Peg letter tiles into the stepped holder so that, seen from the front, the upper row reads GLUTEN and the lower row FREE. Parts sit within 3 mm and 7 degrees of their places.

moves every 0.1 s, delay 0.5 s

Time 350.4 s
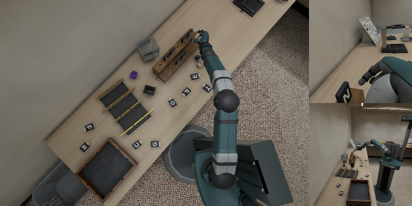C579 R564764410446567552569500572038t514510624i515583625m507544568e575680288

R500509445495497495500
R500509451495497496500
R500508459497498497500
R499506471498498498500
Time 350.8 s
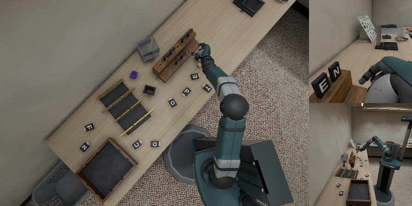C579 R565767385449572546566499575040t515509624i515584625m506544574e575666279

R499503482498499498500
R499501491
hold
hold
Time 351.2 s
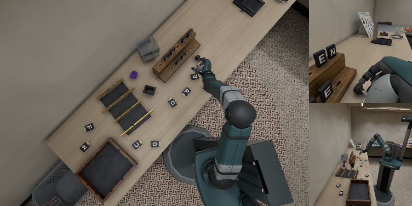C579 R566771364452577541563499577040t515509624i515584625m506544574e576658273

hold
R500500500500500500500 B498500501
R500500500 B493500506
B485500514
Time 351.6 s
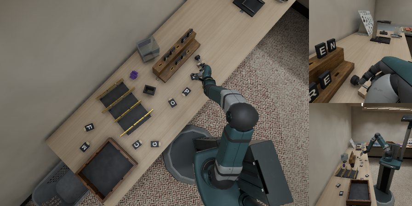C579 R566772359452579539562499578040t515509624i515584625m506544574e576656271

B476500523
R500500500 B468499530
B461499537
B454498542
B448498547
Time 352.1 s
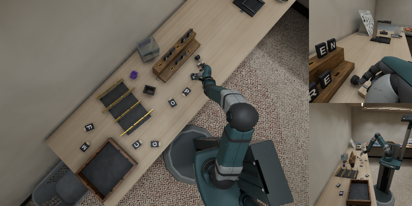C579 R566772359452579538562499579040t515509624i515584625m506544574e578656271

R500500501 B443497551
B439497556
B435496559
R500501500 B433496561
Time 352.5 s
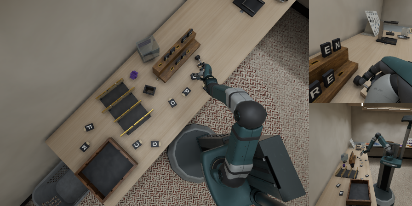C579 R566772360448579534554499584040t515509624i515584625m506544574e587656274

B430496563
B430496563
B430496564
B431496563
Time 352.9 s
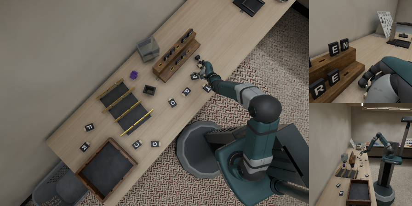C579 R567772362443579525539499592040t515509624i515584625m506544574e602656281

B433496561
B436496558
B440496554
B445497549
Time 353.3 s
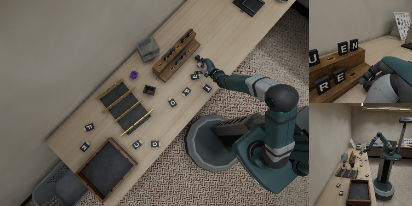C579 R568772365440579513520499598040t515509624i515584625m506544574e618656292

B451497543
B457498539
B463498532
R500500500 B471498525
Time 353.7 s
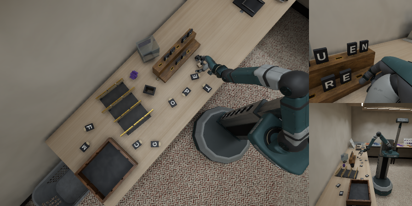C579 R567772367438579502502499600040t515509624i515584625m506544574e630656305

B479499518
R500500500 B487499510
hold
hold
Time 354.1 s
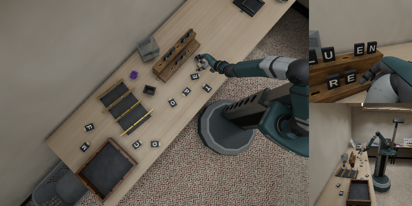C579 R567772369439579493489499599040t515509624i515584625m506544574e637656315

hold
hold
hold
hold
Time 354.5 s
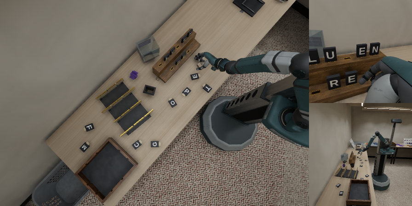C579 R567772371439579491484499599040t515509624i515584625m506544574e639656319

hold
hold
hold
R503504497 B500500500
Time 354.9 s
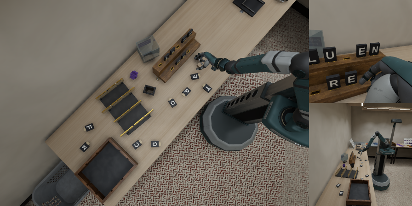C579 R567772371439579491484499599040t515509624i515584625m506544574e639656319

R507508494500500499500
R514515490500499498500
R519521487500499498500
R521524485500499498500
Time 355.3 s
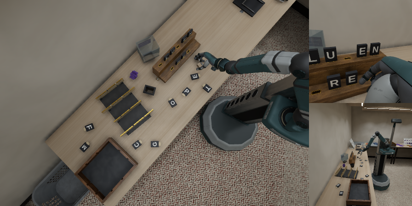C579 R567772370439579491484499599040t515509624i515584625m506544574e639656319

R520523485500499497500
R516518489
R510511493
R505505497
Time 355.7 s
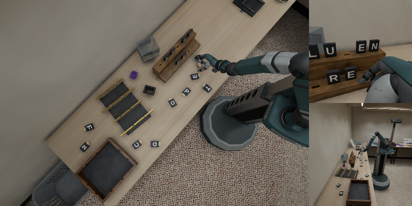C579 R572777367441580490483500599040t515509624i515584625m506544574e638658320

hold
hold
hold
R496504499500499500500t500503500i500498500
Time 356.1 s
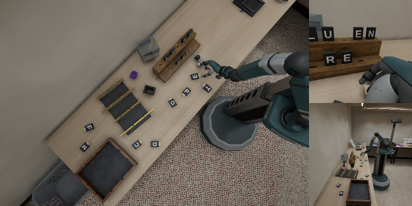C579 R579786362443582490482500598040t515509624i515584625m506544574e636661322

R491509498500498500500t500509500i501491500m500500498
R485515497500497500500t500503500i500497500m499500500
R480520496500497500500t500511499i501490499m500500498
R481521495500497500500t500499500i500502500m500500501
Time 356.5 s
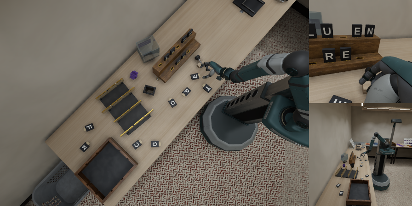C579 R580786361443582490482500598040t515509624i515584625m506544574e636661322

R485519496500497500500
R490516497
R495514498t500504500i500495500
R498509499i500495500
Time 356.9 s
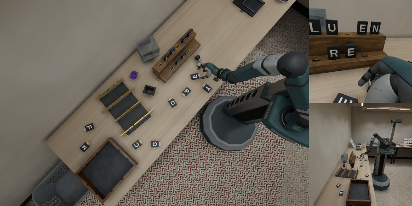C579 R574793360444582488479500598031t515515624i515578625m506544573e631667324

R499505500500500500500i500495500
Rt500504500i500495500
R500501500t499504500i499495500
hold
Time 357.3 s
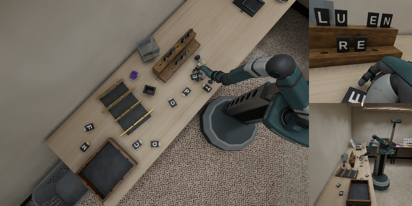C579 R569800359444582486476500597031t516515624i516579626m506544574e626674325

Ri500495499
R500502500500499499500t500506499i501493499m500500499
R500501500501497496500t500502500i500498500m500500499
R499500500502495493500t499500500i500501500m500500501
R497500500504490489500t499500500m500500501
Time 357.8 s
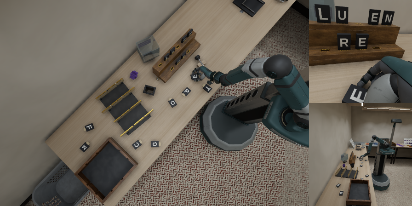C579 R569801359444582486476500597023t516520624i515573626m506544574e626675325

R496500500506485484500
R497500500508481482500t499500500
R497500499509479483500
R496501498510478484500t497500500
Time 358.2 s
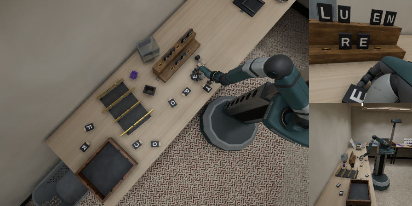C579 R569801359449585485472500596023t516520625i515572626m506544573e626674325

R496501498511477485500
R497501498512476487500t496500500
R498501497513476488500t495500500
R499501497514476490500
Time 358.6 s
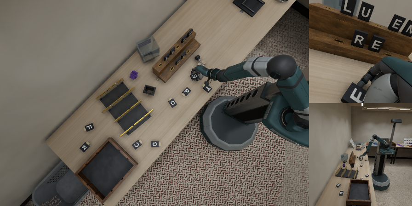C579 R568801359475596486448499585024t518520625i515573626m506544574e627671323

R499502496514476491500
R499502496515476492500t497501500i500499501
R499503496516477493500
R500503496517477495500i500498500
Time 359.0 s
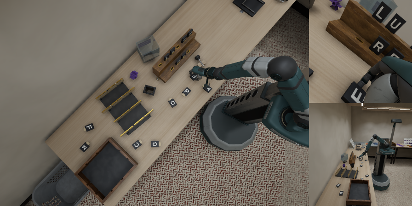C579 R568801358498600498421499562024t516520625i515573626m506544574e626670321

R501504495519478496500
R501504494520479497500t501501500
R502504494521480498500
R502504496521482499500t502501499
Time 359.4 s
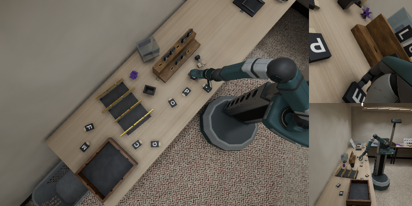C579 R568801358506597522405499531024t513519625i515573626m506544574e625670319

R502504496520484500500t502501499i501499500
R501504497516489501500t502501499
R501503497511493501500t501503500i501495499
Rt501508499i502490498m500500498
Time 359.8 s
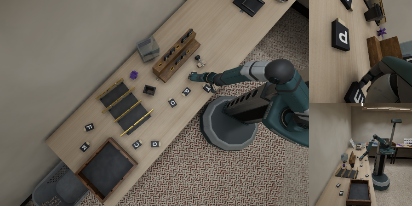C579 R568801357498586551400499499024t513519625i515573626m506544574e623672318

R501502499502499500500t501514498i502484496m500500497
Rt501518496i502481495m500500497
R501500500t501517497m500500497
R500496500m500500497
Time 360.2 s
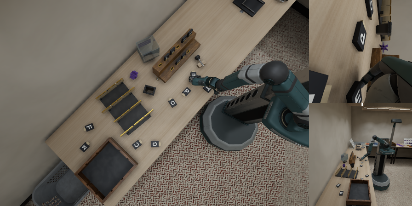C579 R568802357487572568402500481024t515519624i515572626m506544574e621675318

R500490500499501501500t501513498i502486497m500500497
R500482500499502504500t501508499i501492499m500500497
R500477501498504507500t501506499i501494499m500500497
R500478502495507512500t501505499i501494499m500500497
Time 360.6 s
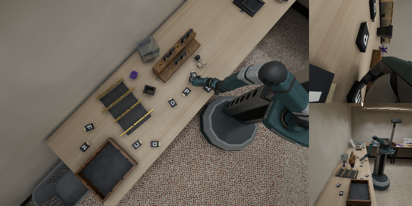C579 R568802357486571569402500480021t514521624i515570625m506544571e620676318

R500480504493510517500i501494499m500501498
R500483505492511520500i501495499
R500485505491511522500t501507499i501494499
R501487505489511522500t501509499i501492499
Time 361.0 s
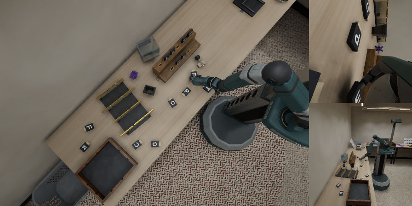C579 R568795357484571569402494484022t514520624i515571625m507544567e623671317

R501487505488510521500t501510498i501490498m500500499
R501486505488509520500t500509499i501492499m500500498
R501487505487508519500t500506499i501494499m500500499
R501487505486508518500
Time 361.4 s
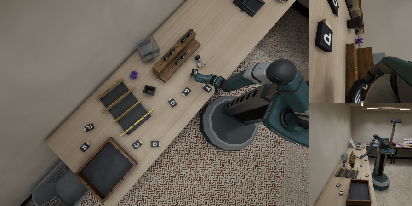C579 R568787358474574563406466502023t515520624i515571625m507545565e625670318

R501487505485507517500m500500502
R501487505485507516500t500505500i500495499
R500487506484506515500
R500488505485506512500m500500501
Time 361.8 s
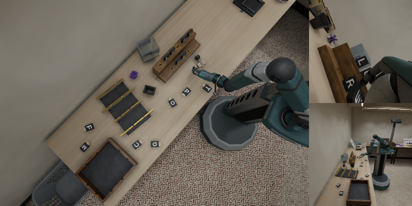C579 R567781360459575552422442523023t515520624i515571626m507545564e626670320

R501490504486505510500
R501492503490504507500m500499501
R500495503494502504500i501496499
Rm500500501
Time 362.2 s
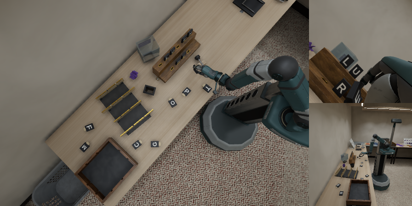C579 R567775362446574539441433546023t514519625i515571626m507545566e628669321

Rm500500501
R500500500500500500500
hold
Ri500495499
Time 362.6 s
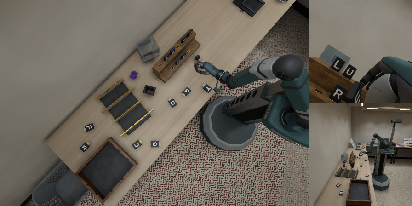C579 R567772363440574531451436559023t514519625i515571626m507544567e630666321

B504500496
B511500490
B519500483
B527499477
B534499471
R500500500 B541499467
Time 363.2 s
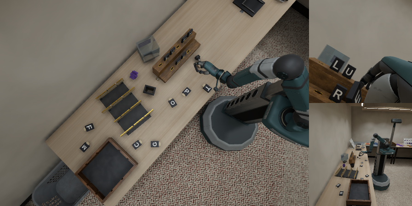C579 R567772363440574530452436560023t514520625i515571625m507544567e630666321

B548499461
B553498454
R500500500 B558497449
B562497446
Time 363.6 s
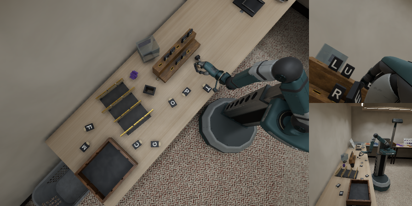C579 R567772362442574534456436563023t514520625i515571625m507544567e626666315

B565497445
B568496442
B570496439
B571496439
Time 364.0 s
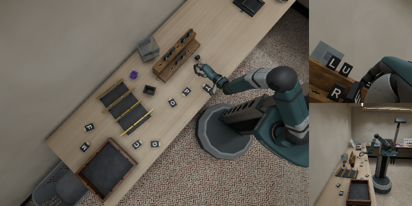C579 R565772359446574541464436568023t514520625i515571625m507544567e618666305

R500500500 B571496440
B570496440
B568496441
B565496444
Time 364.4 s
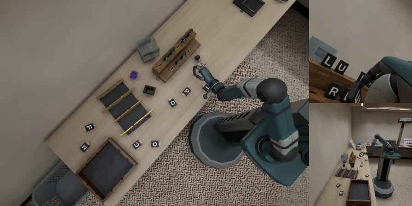C579 R564772356455574550476436573023t514520625i515571625m507544567e605666293

B561496448
B557497452
B552497457
B547498461
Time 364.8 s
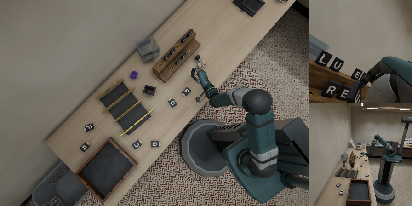C579 R561772353465574558490436576023t514520625i515571625m507544567e590666283

B540498467
R500500500 B533498473
B525499479
B518499487
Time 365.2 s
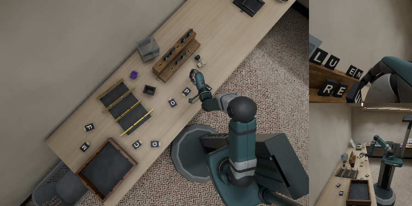C579 R558772351474574562503436577023t514520625i515571625m507544567e576666277

R500500500 B510499492
hold
hold
hold
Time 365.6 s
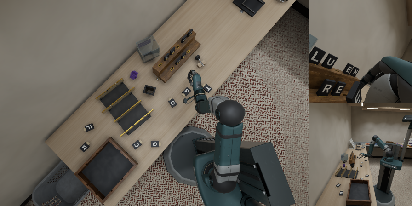C579 R556772350481574565510436576023t514520625i515571625m507544567e568666275

hold
hold
hold
R500499500
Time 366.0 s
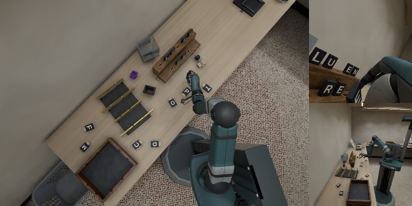C579 R554772349482574565511436576023t514520625i515571625m507544567e566666274

hold
hold
R501501505499501502500 B500500500
R502501512498502506500
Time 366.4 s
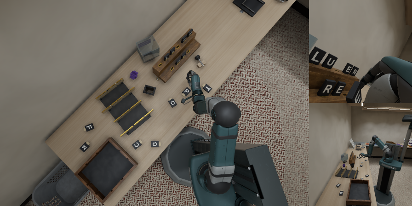C579 R555772349482574565512436576023t514520625i515571625m507544567e566666275

R503502522497504510500
R506502532495505514500
R509503541493507518500t501506499m500500499
R510503547492508520500t501507498i501494499
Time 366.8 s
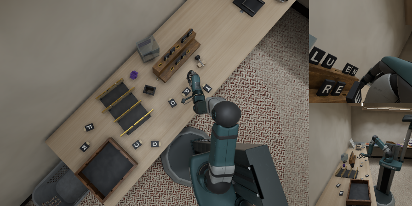C579 R555772350482574565512436576023t514520625i515571625m507544567e566666275

R511503549490509520500t501508498i501493499m500501498
R513503549489510521500t500510498i501491498m500501498
R514503548488511520500t501513498i502488498m500501497
R514504546488511519500t501515497i502485497
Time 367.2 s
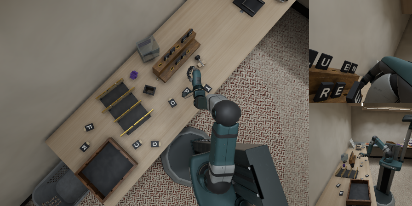C579 R556773361473574562528445579023t514520625i515571625m507544567e568669277

R510506540490510515500
R506508533492507511500m500500499
R501510524495504507500t501513498i501487497
R497511516497502504500t501512498i501488497
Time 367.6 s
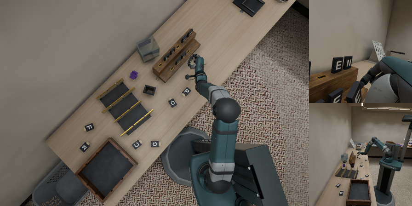C579 R560775382458572555553470579022t514520624i515571625m507545565e570675281

R496509509t501509498i501490498
R498505504t501506499i501494499
R499502501t501504499i501496499m500500501
Rt501505499m500499503
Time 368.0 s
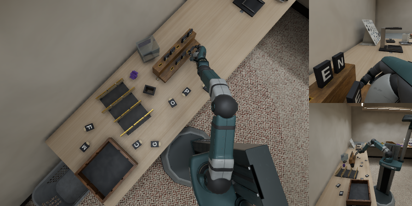C579 R562778398450571550566493575022t514521624i515570626m507545563e571685285

hold
R500500500t500507499i500494499
Rt501508499i501492499m500500499
Rt501509499
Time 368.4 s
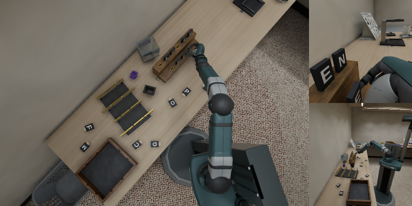C579 R560781402449570549567496574023t514520624i515570625m507545563e570689287

R499501499m500501498
R499503500501500499500
R500504500t500507499
R500506500t500506499i500493499
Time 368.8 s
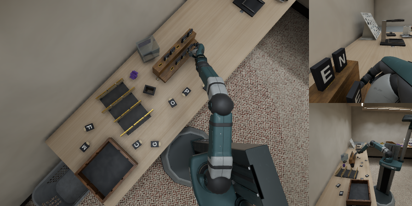C579 R560781402449570550567496574023t515520624i515571625m507544566e570689287

R500507500500500500500
R500508500m500499501
R500508500t501506499i501494499
R500507500t500505499
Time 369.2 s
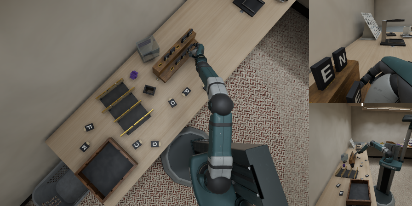C579 R560782402449570550566495575022t515521624i515571626m507545564e570690287

R500505500m500500501
Rm500500502
hold
Rt501506499m500500501
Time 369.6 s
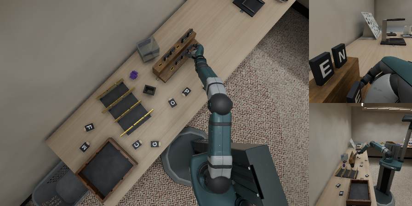C579 R560785402449570550566495575023t514520624i515571626m507545564e570693288

Rt501507499
Rt500505499i500496499
Rt500502500i500498500
R499500500t500499500i500501500
